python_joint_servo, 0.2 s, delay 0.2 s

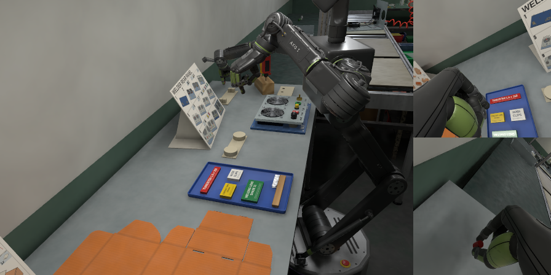R joints 81 66 -97 51 57 -81 102, 436 -707 42, -1 -5 -100, -33 -94 5, 2, tips 15 33 125, 16 57 126, 6 44 66, -10 41 60, -21 40 54. L joints 109 67 -69 123 88 -97 54, 402 262 330, -1 -1 -100, -100 1 1, 0, tips 21 -44 81, 17 -48 125, 6 -44 74, -10 -40 66, -23 -39 59. Torso joints 421. Base. Camera 491 1249 690, 4 -88 -47, -100 -1 -7
right.servo_j([1.416, 1.146, -1.700, 0.894, 0.988, -1.418, 1.789])
right.gripper.move(0.002)
right.move_thumb(0.015, 0.033, 0.125)
right.move_index(0.016, 0.057, 0.126)
right.move_middle(0.006, 0.044, 0.066)
right.move_ring(-0.010, 0.041, 0.060)
right.move_little(-0.021, 0.040, 0.054)
left.servo_j([1.910, 1.172, -1.202, 2.138, 1.531, -1.699, 0.941])
left.gripper.move(0.000)
left.move_thumb(0.021, -0.044, 0.081)
left.move_index(0.017, -0.048, 0.125)
left.move_middle(0.006, -0.044, 0.074)
left.move_ring(-0.010, -0.040, 0.066)
left.move_little(-0.023, -0.039, 0.059)
torso.move(0.421)
base.move(0.000, 0.000, 0.000)

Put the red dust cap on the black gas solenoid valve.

right.servo_j([1.494, 1.298, -1.658, 1.405, 0.901, -1.588, 1.854])
right.gripper.move(0.000)
right.move_thumb(0.015, 0.042, 0.123)
right.move_index(0.017, 0.048, 0.124)
right.move_ring(-0.010, 0.041, 0.059)
left.servo_j([1.909, 1.171, -1.203, 2.137, 1.530, -1.698, 0.941])
left.move_index(0.017, -0.049, 0.125)
left.move_ring(-0.010, -0.040, 0.067)
left.move_little(-0.022, -0.039, 0.060)
